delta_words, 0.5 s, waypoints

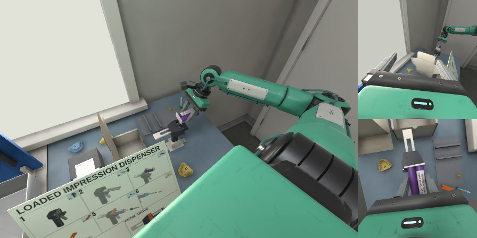R 34 514 509, -42 90 -11, -48 -12 87, 43. L -476 263 174, 50 17 85, 83 17 -53, 110. Base. Head -40 47. Camera 698, 0 73 69, 100 0 0

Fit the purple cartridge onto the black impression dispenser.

R right 6 down 3 near 4 tipaway 0 close 4 L left 1 down 1 away 1 B500500500
